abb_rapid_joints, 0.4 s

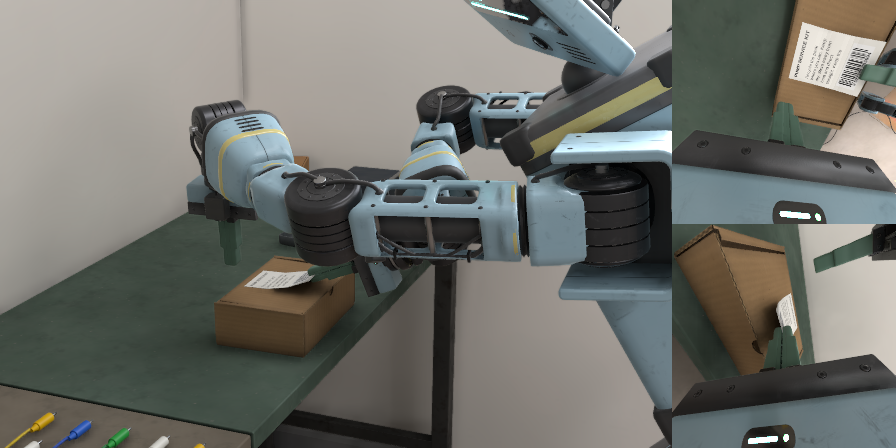R joints 120 12 -113 118 13 -95 26, 534 1 94, 92 6 -38, 38 0 92, 0. L joints 116 10 -69 56 78 -99 -45, 646 73 133, 0 -10 -100, -100 -1 0, 0. Torso joints 336. Base. Camera -55 1475 680, 34 -89 -30, -94 -35 -1
T_ROB_R: MoveAbsJ [120.1,11.8,-113.4,117.8,12.9,-95.4,25.6], vmax, fine, tool0;
T_ROB_R: g_MoveTo 0.0;
T_ROB_L: MoveAbsJ [115.7,9.6,-69.4,56.1,77.8,-98.7,-44.9], vmax, fine, tool0;
T_ROB_L: g_MoveTo 0.0;
Set_torso [335.9];
Set_base [0.0,0.0,0.0];

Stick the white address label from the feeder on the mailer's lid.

T_ROB_L: MoveAbsJ [112.9,1.7,-70.5,53.4,74.9,-95.5,-40.4], vmax, fine, tool0;
